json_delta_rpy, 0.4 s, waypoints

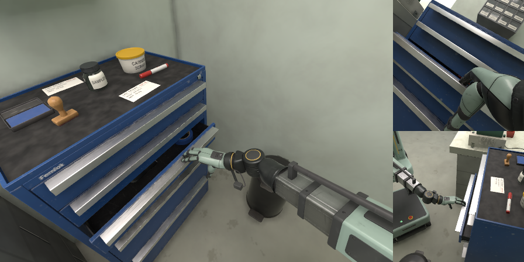R 583 382 686, 28 49 -83, 42 71 56, 96, tips 15 -12 123, 21 107 124, 4 109 125, -13 106 122. Camera 155 404 1268, 74 -6 -67, -13 -99 -6

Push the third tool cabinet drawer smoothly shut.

{"arm": {"position": {"x": 37.3, "y": 48.0, "z": -8.9}, "rotation": {"roll": -1.0, "pitch": 0.2, "yaw": -7.2}, "grip": 0.92, "thumb": {"thumb_x": -0.1, "thumb_y": 0.1, "thumb_z": 0.1}, "index": {"index_x": 0.1, "index_y": -9.9, "index_z": 3.1}, "middle": {"middle_x": -1.0, "middle_y": -17.3, "middle_z": 2.1}, "ring": {"ring_x": 0.2, "ring_y": -3.0, "ring_z": 1.2}}}
